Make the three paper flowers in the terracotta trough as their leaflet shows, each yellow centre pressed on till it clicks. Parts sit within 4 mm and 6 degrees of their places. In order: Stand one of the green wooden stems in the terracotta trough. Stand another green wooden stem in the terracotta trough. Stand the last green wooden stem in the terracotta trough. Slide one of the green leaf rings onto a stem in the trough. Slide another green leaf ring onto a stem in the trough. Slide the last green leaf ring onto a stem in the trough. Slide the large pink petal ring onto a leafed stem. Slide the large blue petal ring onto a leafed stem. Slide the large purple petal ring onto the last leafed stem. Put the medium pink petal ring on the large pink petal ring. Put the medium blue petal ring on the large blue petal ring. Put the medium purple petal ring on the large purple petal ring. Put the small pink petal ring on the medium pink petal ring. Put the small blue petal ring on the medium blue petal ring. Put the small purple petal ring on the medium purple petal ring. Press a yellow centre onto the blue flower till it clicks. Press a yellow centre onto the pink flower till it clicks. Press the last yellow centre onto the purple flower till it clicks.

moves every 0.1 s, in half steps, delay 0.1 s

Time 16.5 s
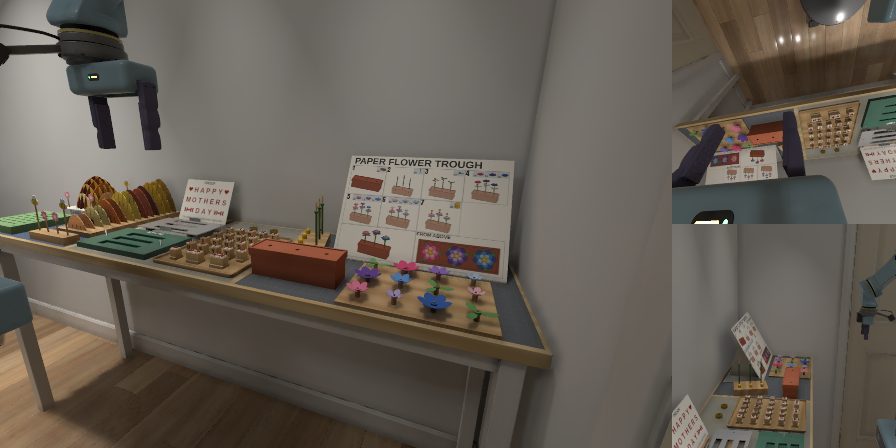C515 R424506354500600500407500536072e352418352

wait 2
R500500503 B500500499
R499500504 B500500498
R499500504500498500500 B500500496
R498500506 B500500495
R498500509500498500500 B500500495
R498500509500496500500 B500500494
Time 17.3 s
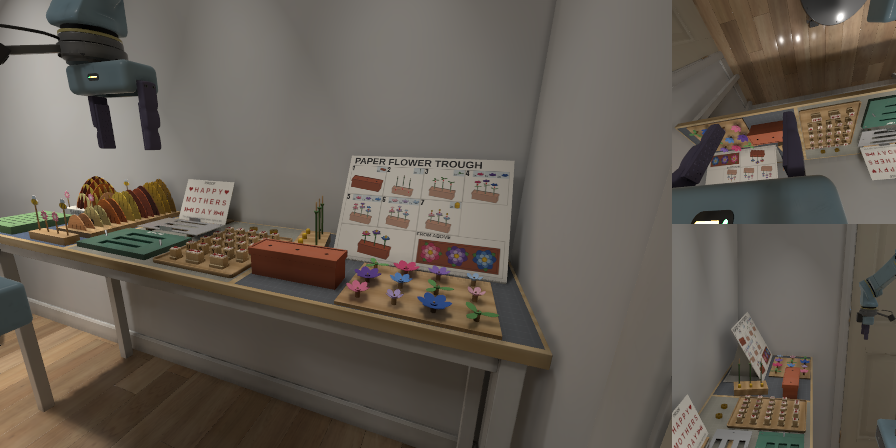C515 R424506354500600500407500537072e352418352

R498500512 B500500492
R498500512500496500500 B500500491
R497500513500496500500 B500500490
R497500513500496500500 B500500489
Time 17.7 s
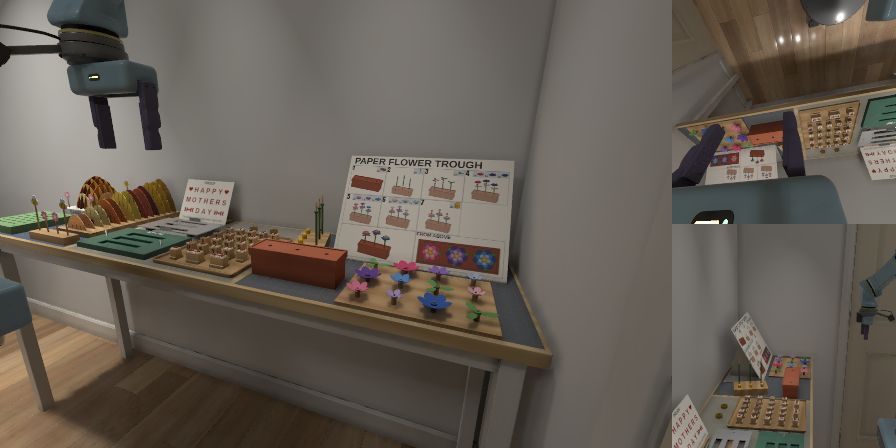C515 R424506355500600500407500536072e352418352

R497500516500496500500 B500500488
R496500517500496500500 B500500488
R495500519500494500500 B500500487
R496500520500494500500 B500500486
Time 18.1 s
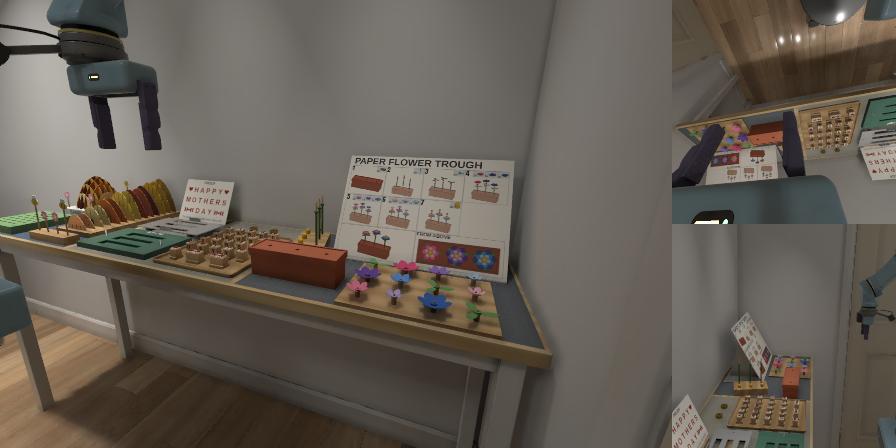C515 R424506355500600500407500536072e352418351

R496500520500494500500 B500500484
R495500522500494500500 B500500483
R495500525500492500500 B500500483
R495500525500492500500 B500500483
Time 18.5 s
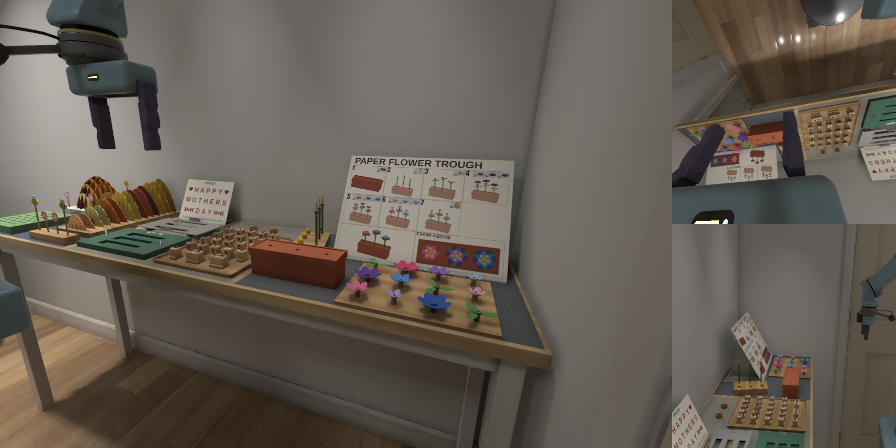C515 R424506354500600500407500536072e352417351

R495500525500494500500 B500500481
R494500526500494500500 B500500480
R496500527500492500500 B500500480
R496500527500492500500 B500500480
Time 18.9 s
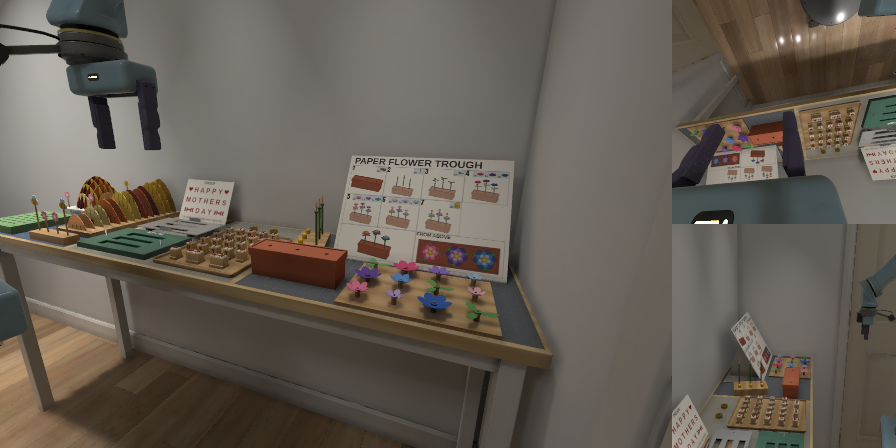C515 R424506354500600499407500537072e352417350

R493500528500492500500 B500500479
R493500531500490500500 B500500478
R493500531500490500500 B500500477
R493500531502492501500 B500500477
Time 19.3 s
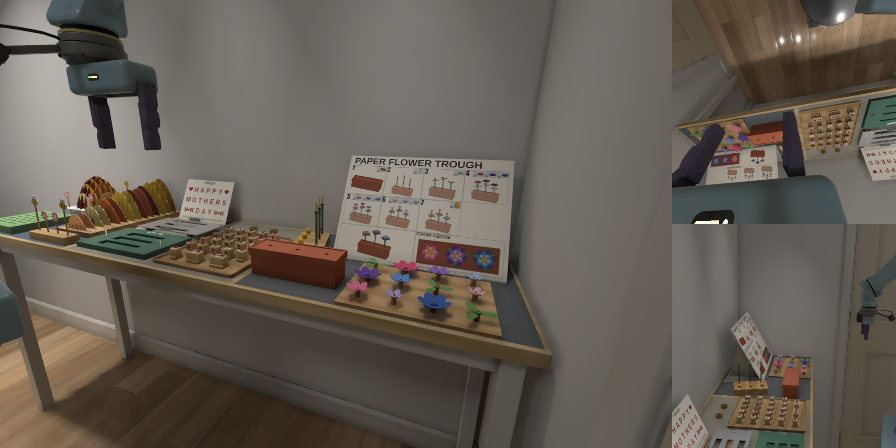C515 R424506354500600499407500536072e353417349

R493500531502492501500 B500500477
R493500533500490500500 B500500477
R493500533500490500500 B500500476
R493500533500490500500 B500500476
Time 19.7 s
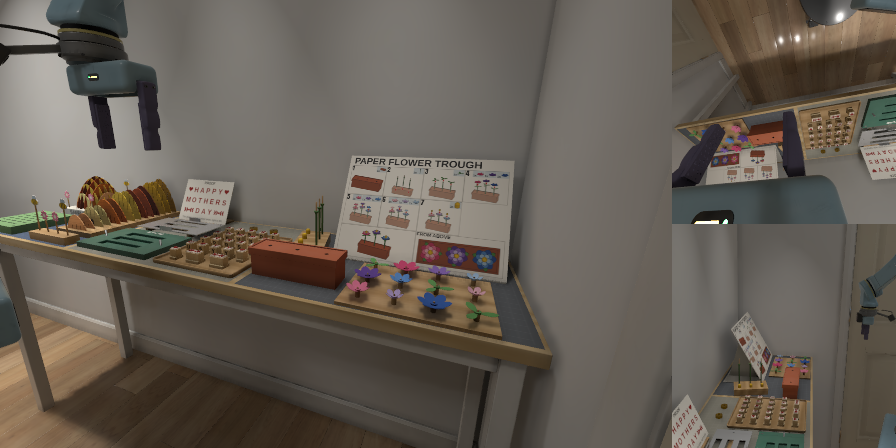C515 R424506354500600500407500536072e353417349

R493500533500490500500 B500500475
R493500533500490500500 B500500475
R492500532500490500500 B500500475
R493500533500490500500 B500500475
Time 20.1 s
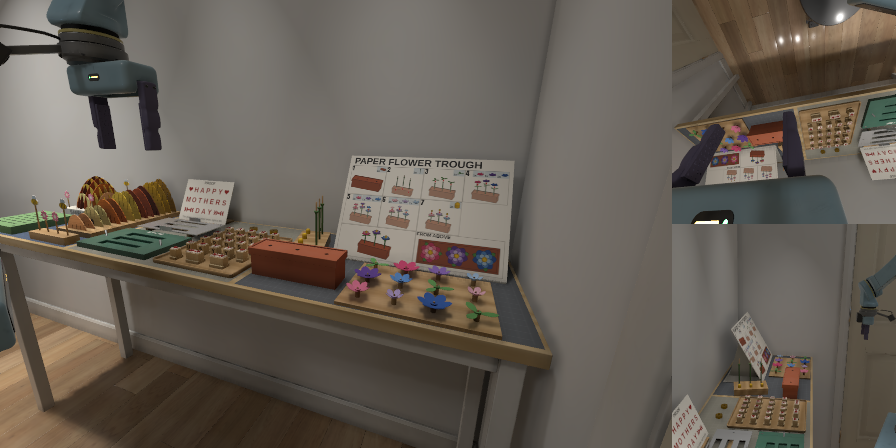C515 R424506354500600500407500536072e353417348

R492500535500490500500 B500500475
R493500533500490500500 B500500475
R493500533500490500500 B500500475
R493500533500490500500 B500500475
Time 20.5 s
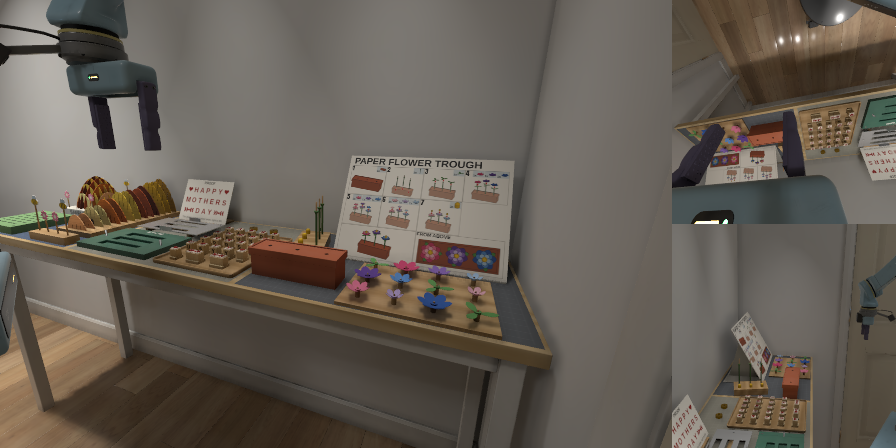C515 R424506354500600500407500536072e353417347

R493500533500490500500 B500500475
R492500532500492500500 B500500475
R493500533500492500500 B500500476
R493500533500490500500 B500500476
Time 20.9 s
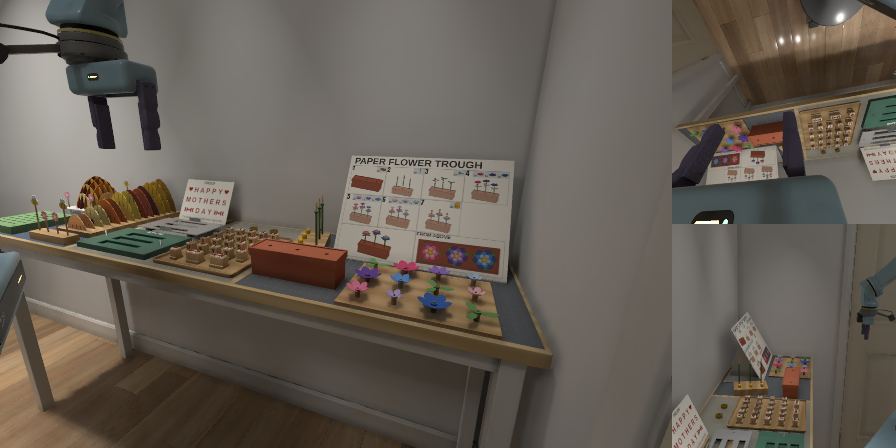C515 R424506354500600499407500537072e353417346

R493500531500490500500 B500500477
R493500531500490500500 B500500477
R493500531500492500500 B500500477
R495500532500492500500 B500500477
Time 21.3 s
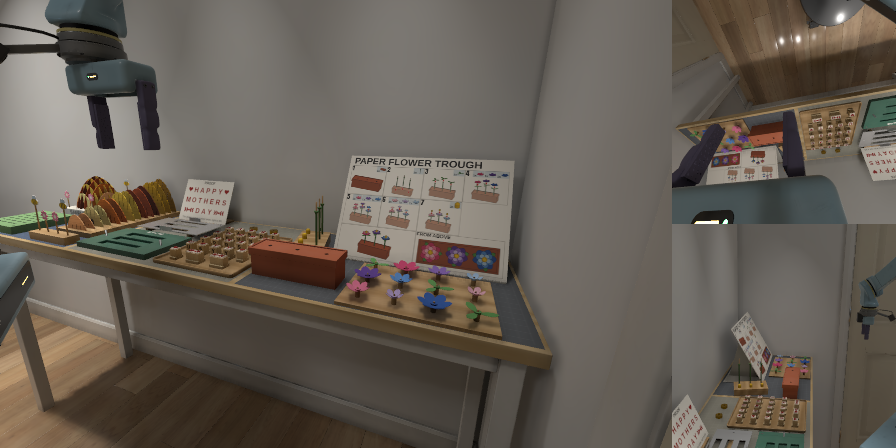C515 R424506354500600499407500537072e353417345

R494500529501492498500 B500500478
R494500529503492500500 B500500479
R494500529502492501500 B500500480
R496500527500492500500 B500500480
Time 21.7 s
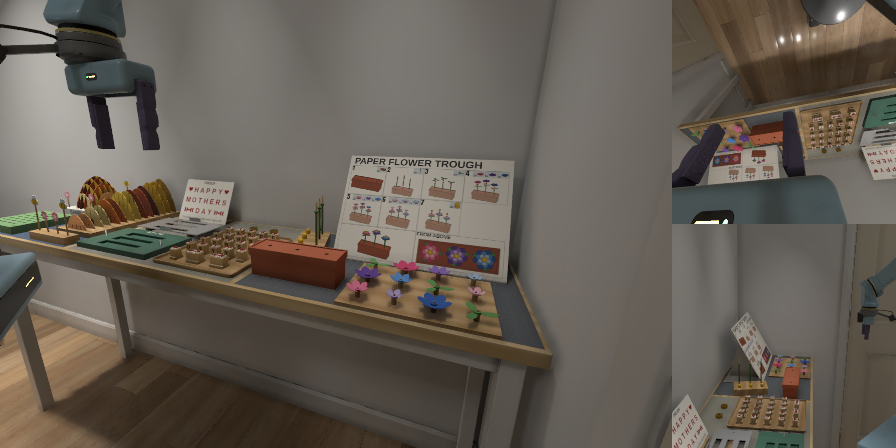C515 R424506354500600500407500537072e353417344

R495500525500492500500 B500500480
R495500525500492500500 B500500481
R495500525500492500500 B500500482
R494500523500494500500 B500500483
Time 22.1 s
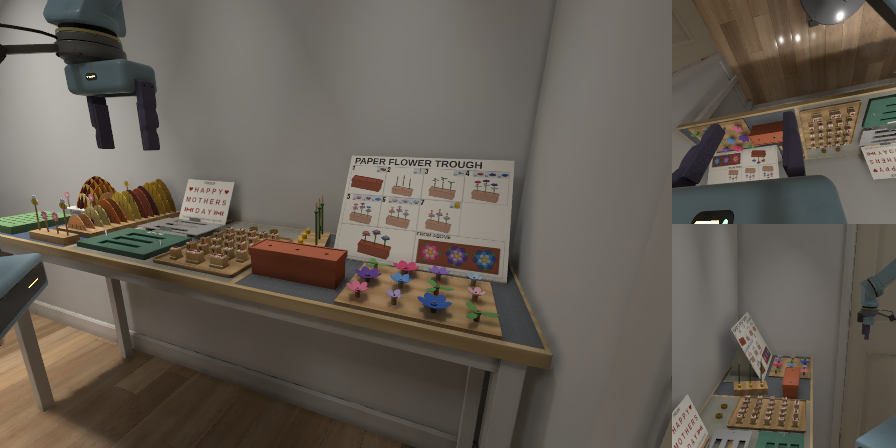C515 R425506354500600500407500537072e354417344

R495500522500494500500 B500500484
R496500520500494500500 B500500485
R496500520500494500500 B500500485
R496500517500494500500 B500500486
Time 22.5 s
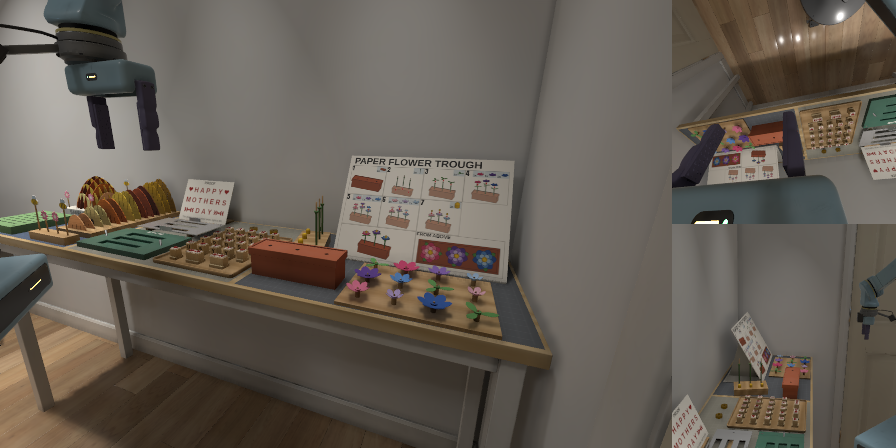C515 R425506354500600500407500537072e354417343

R497500516500496500500 B500500488
R497500516500496500500 B500500489
R497500516500496500500 B500500489
R497500513500496500500 B500500490
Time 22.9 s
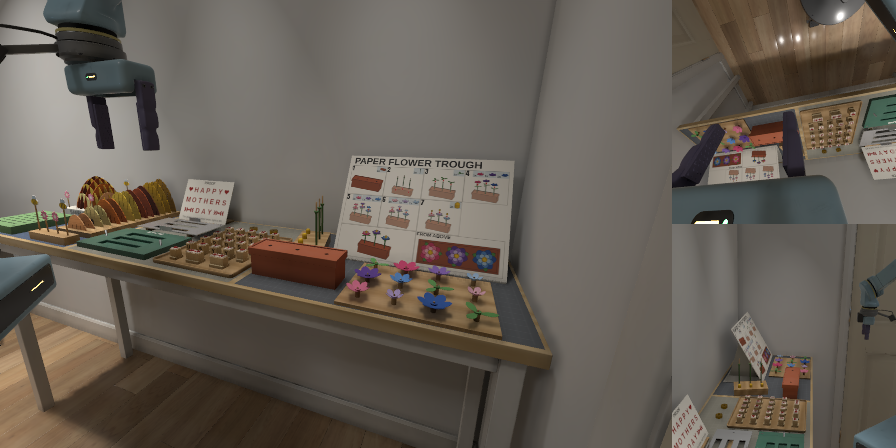C515 R425506354500600500407500537072e354417343

R498500512500496500500 B500500491
R498500512500496500500 B500500492
R498500509 B500500493
R498500506500498500500 B500500495
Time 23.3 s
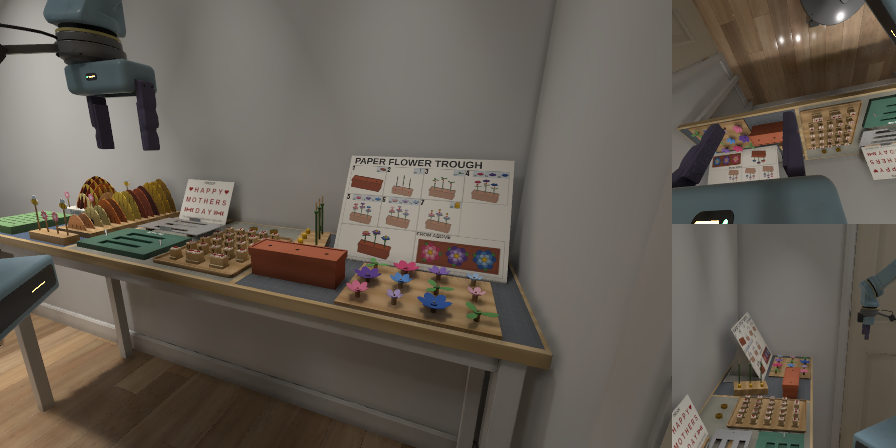C515 R425506353500600500407500537072e354417342

R499500504 B500500496
R501500506 B500500497
B500500498
R499500502500498500500
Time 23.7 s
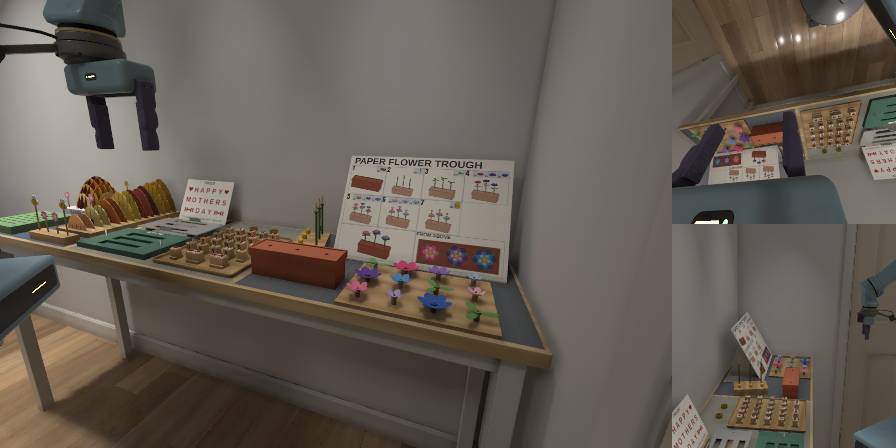C515 R425506353500600500407500538072e354417342

hold
hold
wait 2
R501500498
R506502499500498497500
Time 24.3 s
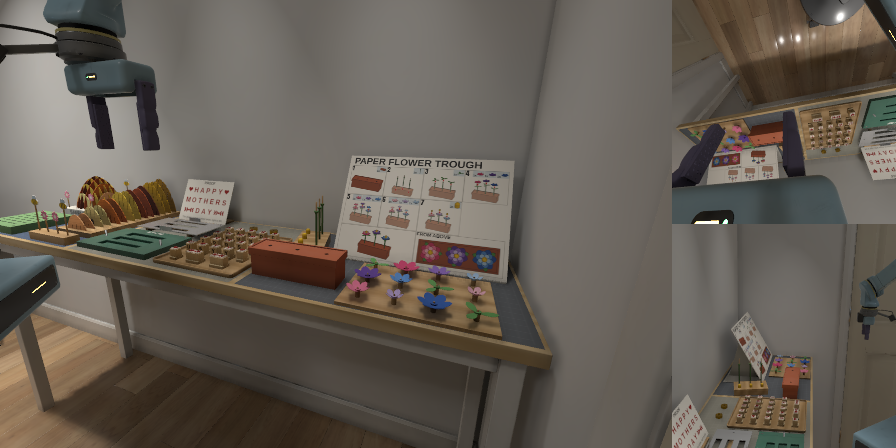C515 R425506353500600500407500537072e354417342

R511506496
R515510494500496497500
R522512492499494494500
R525514492499492492500
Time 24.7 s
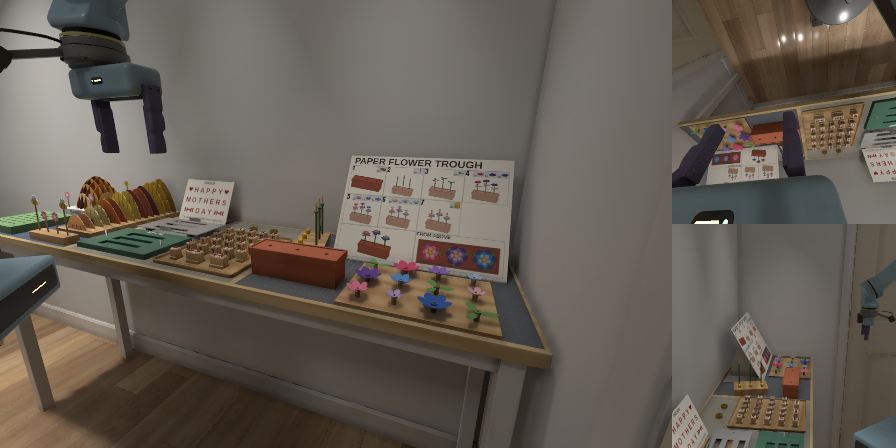C515 R428508352503600499406503534072e356417341

R529516490498492490500
R535520490498490490500
R539522488496488489500e529506503
R543524486496488486500e530506504
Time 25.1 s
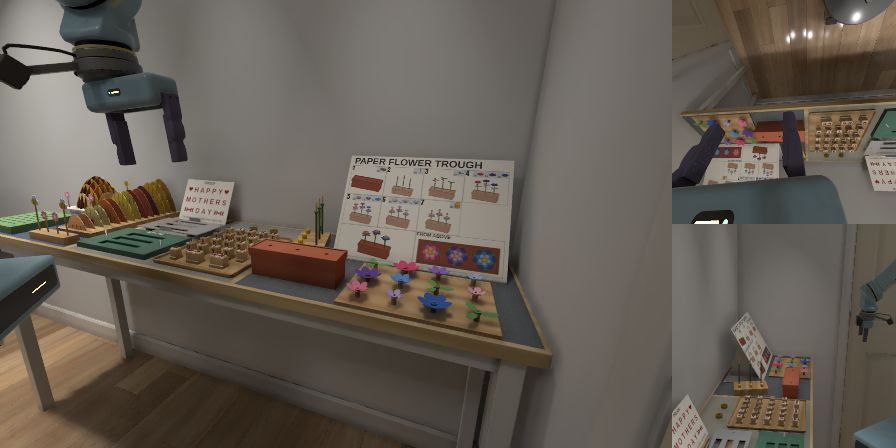C515 R435512350510599498404511526072e362418341

R546526488496486486500e533508504
R550530484494486485500e537510502
R553532486493484484500e540512505
R553532486494482482500e541512507
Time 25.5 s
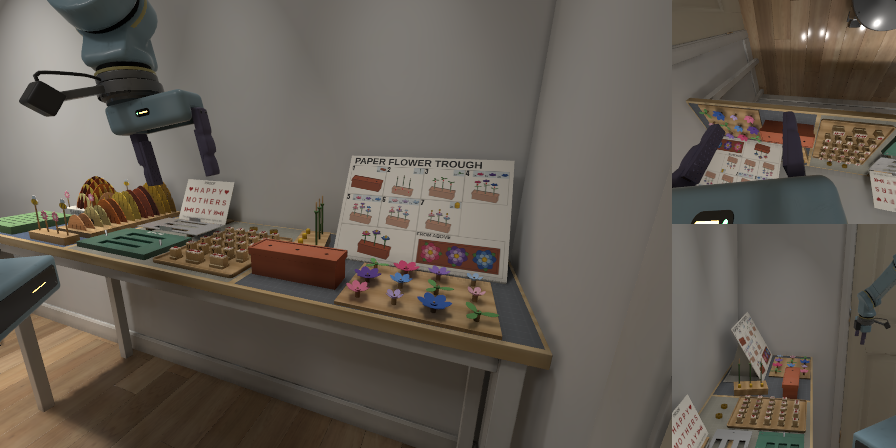C515 R446518347521598496404522515072e370420342

R554534488492480481500e542514509
R556536489490480481500e544516513
R556536489490478481500e546518517
R557534490488476480500e546520520
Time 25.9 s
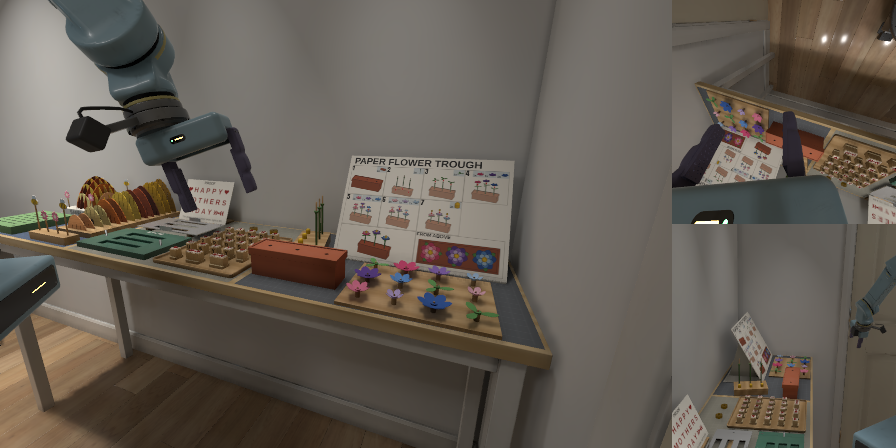C515 R458526344535593494406535498072e380424344

R556532492487476479500e545520524
R556534495484474479500
R555532496482472478500
R552528499482470478500
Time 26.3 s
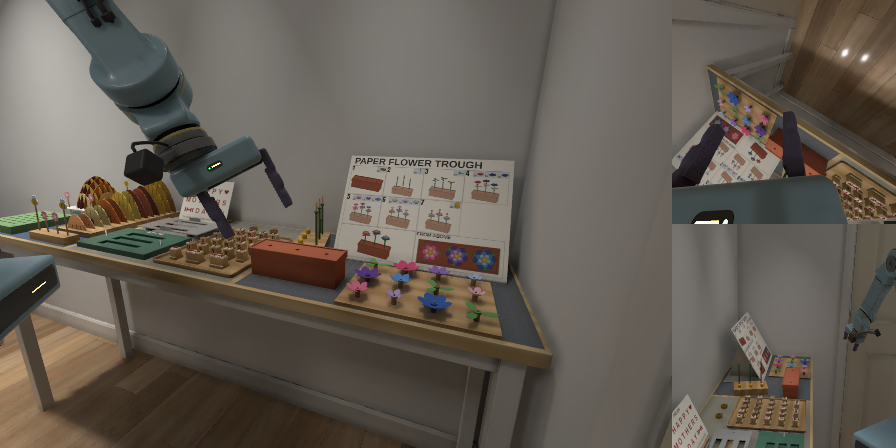C515 R470533343551586492416548475072e390429350

R549526504482468478500
R546524507479468478500
R544520510479466478500
R541514516479464478500
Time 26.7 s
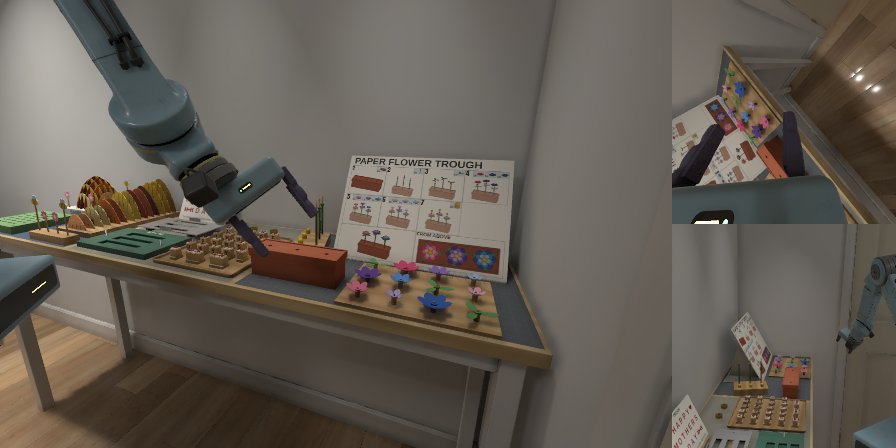C515 R480538344566575495434554448072e398435359

R537512518478464479500
R532510527477462478500
R527508530477462478500e521536553
R523506532477462481500e517538558
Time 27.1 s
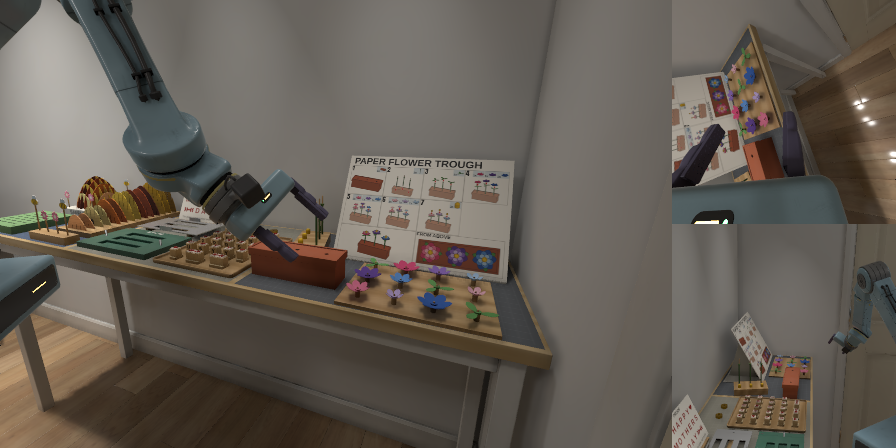C515 R488540349577564503460552424072e404443369

R518502538477460481500e514538555
R514500540478460482500e511536553
R510500542478462482500e509536552
R507498545478460482500e508536550
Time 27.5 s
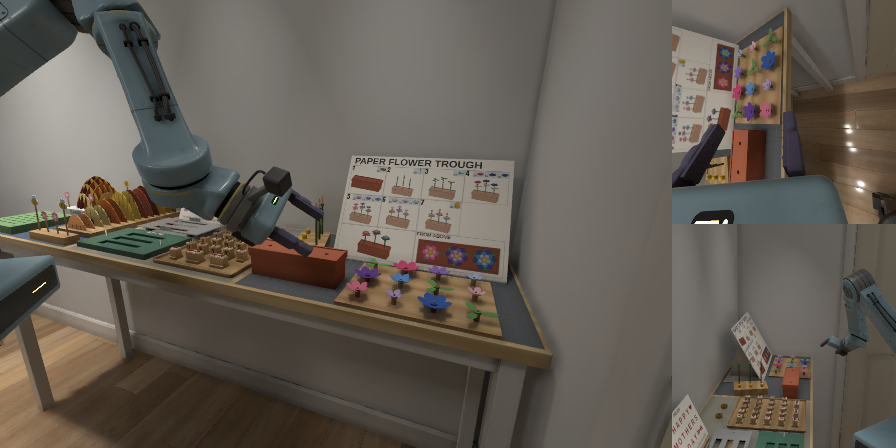C515 R491540358582555517492540409072e407451381

R502498545479462485500e502534548
R496498546480464486500e499532546
R493498546482464488500e498532543
R491498542483466489500e498530540
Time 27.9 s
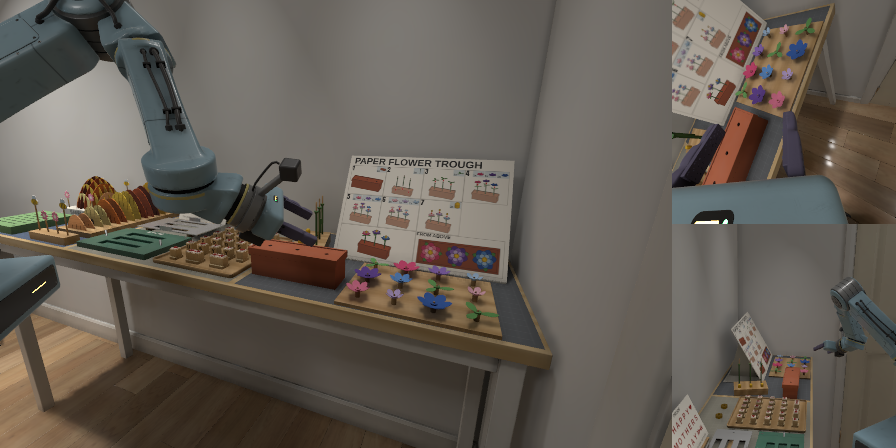C515 R490539368580550532522525406072e407458391

R490500541483468489500e495530537
R487498538485468490500e494528536
R485498537486472491500e492524532
R486500533488474493500e493520528
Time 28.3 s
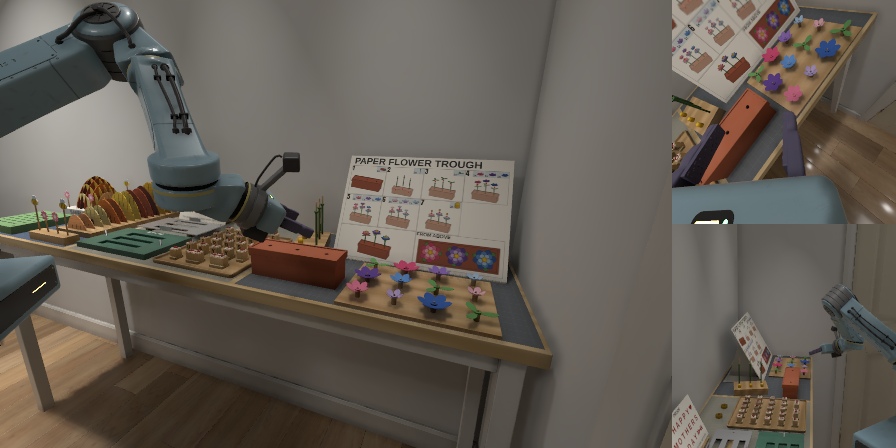C515 R488539376575549545545512412072e405463399

R487500528488478493500e494520523
R488500524489480494500e492516522
R488500521491484495500e493514518
R492500516494488498500e496510515
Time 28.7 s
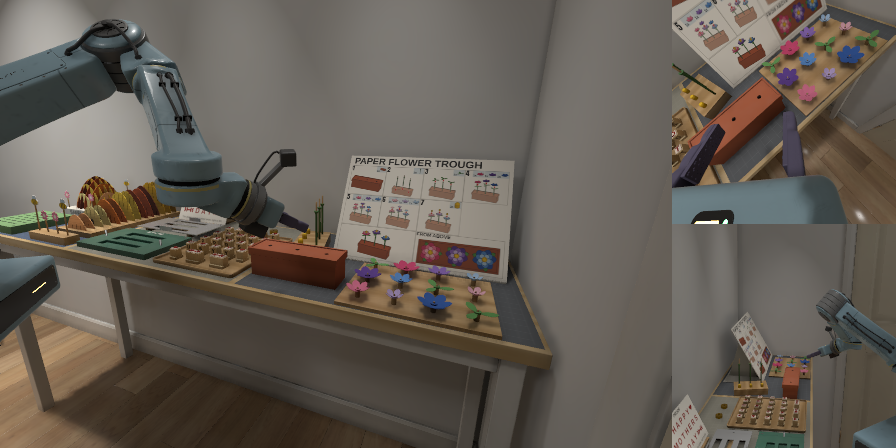C515 R485539382570549552559502419072e404467403

R493498512497490497500e497508510
R495500509497492497500
R497502503
hold
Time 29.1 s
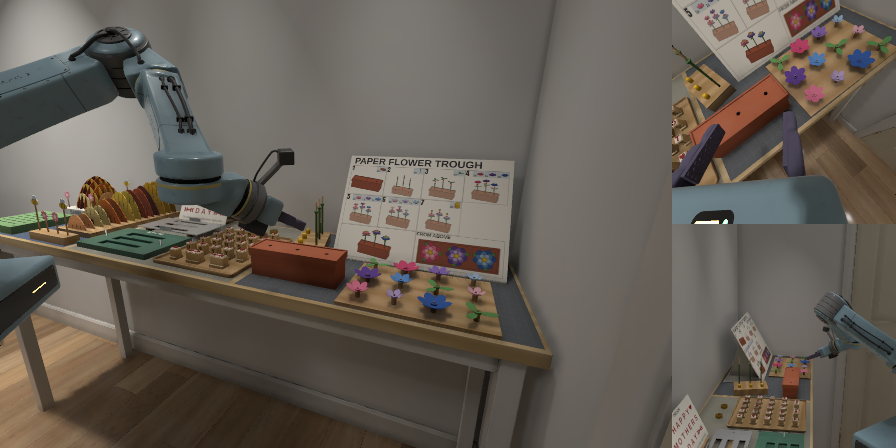C515 R484539384568550555563500422072e403468405

hold
hold
R508526506496494505460
R518554512491486508460
R527578517487478513460
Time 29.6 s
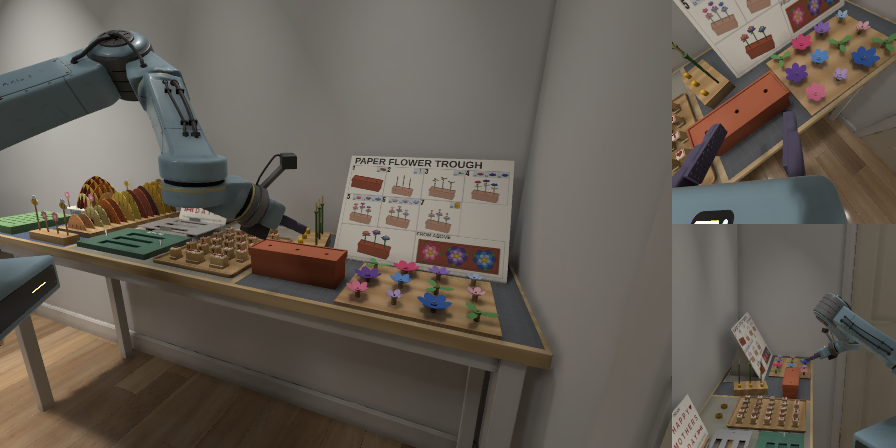C515 R486544385563553556567499425059e407473405

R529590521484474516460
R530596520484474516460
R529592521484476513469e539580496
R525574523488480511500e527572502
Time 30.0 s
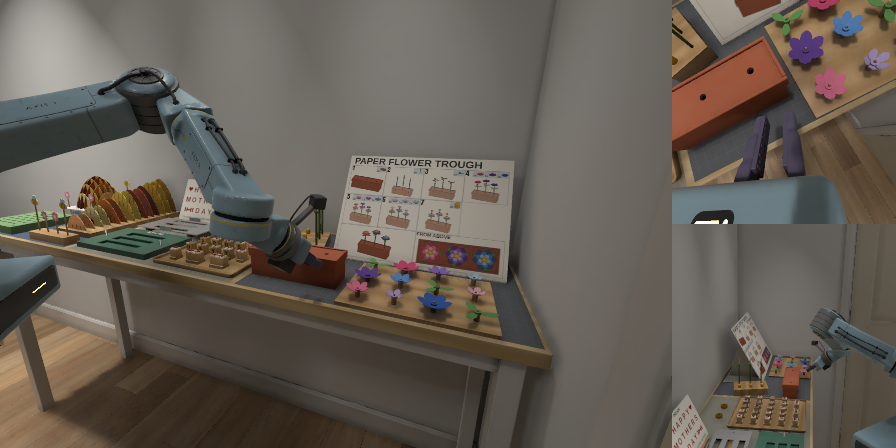C515 R492564389545566560580500440002e416489404

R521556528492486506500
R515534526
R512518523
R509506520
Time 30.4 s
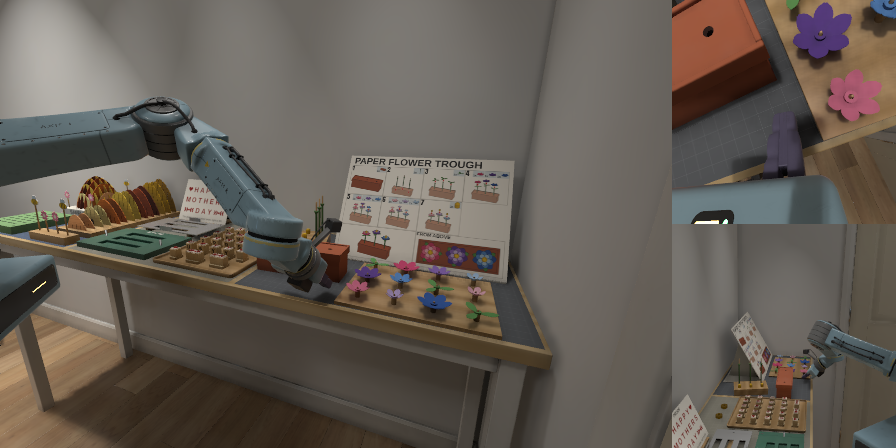C515 R496573395540570560583500445000e418498405

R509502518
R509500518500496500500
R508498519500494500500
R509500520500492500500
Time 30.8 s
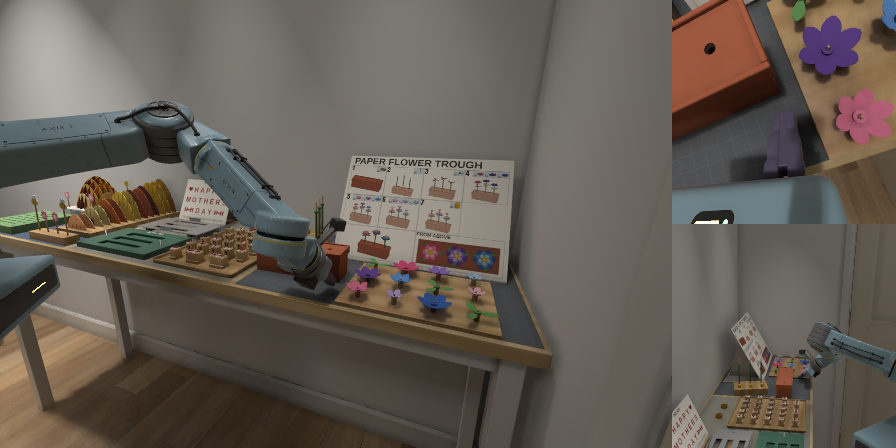C515 R498573399538570561585500447000e418499405

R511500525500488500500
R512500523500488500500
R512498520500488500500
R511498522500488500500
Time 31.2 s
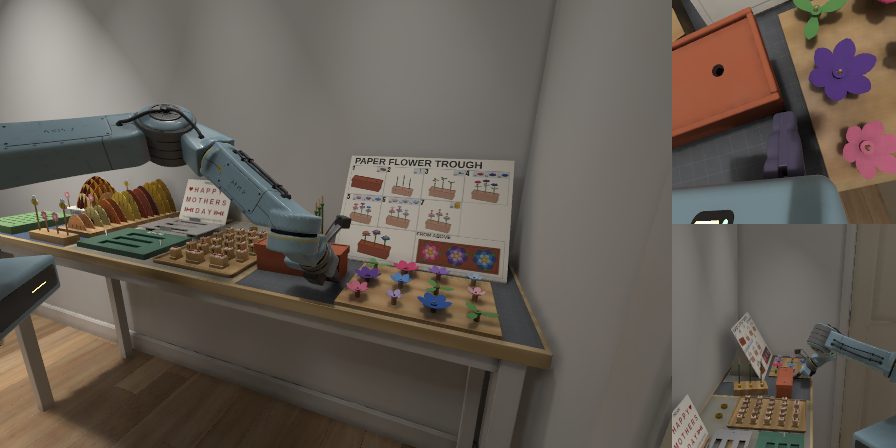C515 R501573404533570564589500454000e420500404

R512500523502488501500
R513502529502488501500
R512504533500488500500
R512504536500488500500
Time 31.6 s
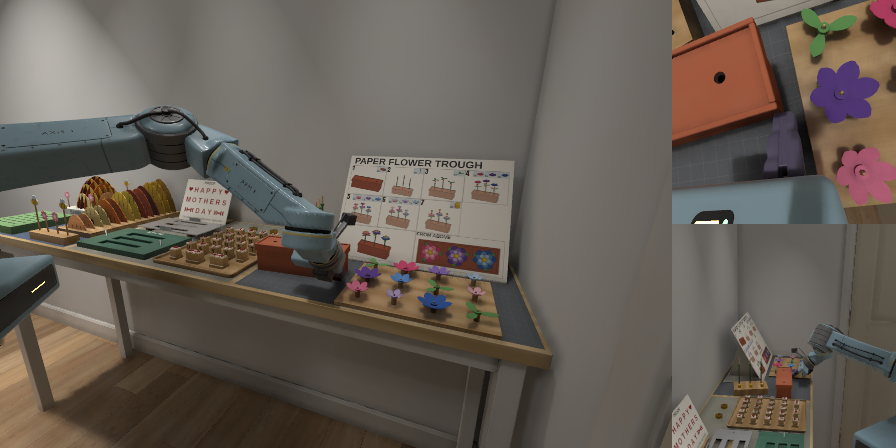C515 R503572407527570566593501462000e422502401

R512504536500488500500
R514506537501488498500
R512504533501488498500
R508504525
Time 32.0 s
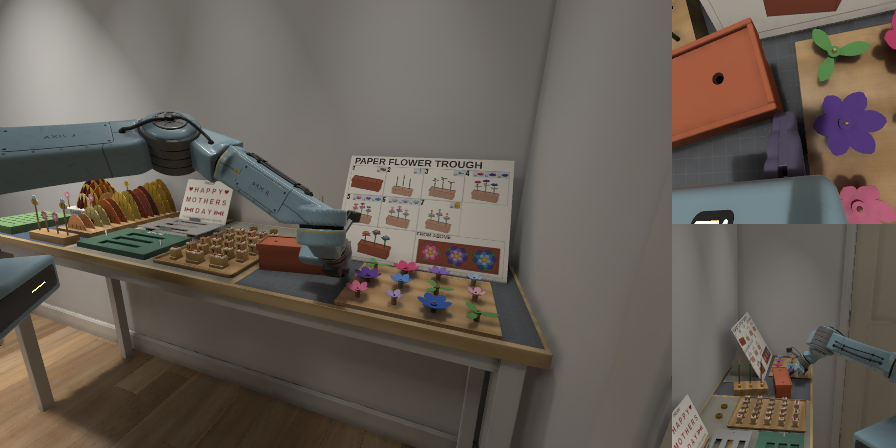C515 R506572412521570568596500471000e424504398

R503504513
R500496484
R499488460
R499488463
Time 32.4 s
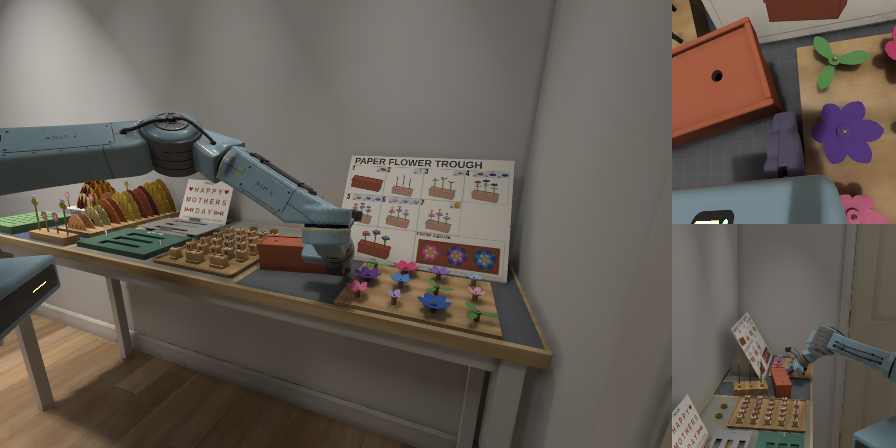C515 R506571409520570569596500472000e425503397

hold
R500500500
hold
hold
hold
